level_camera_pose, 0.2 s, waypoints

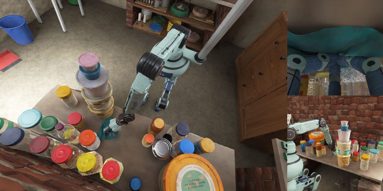R -130 965 246, -55 80 -24, -3 -31 -95, 1, tips 0 -5 142, 4 8 145, -10 5 147. Base. Camera 977, 11 86 50, 99 -13 0
R468741312445580476497469405001t500500500i500500500m500500500 B500500500

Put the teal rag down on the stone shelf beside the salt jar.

R469737312445580476497470405070t500456508i539518505m467520503
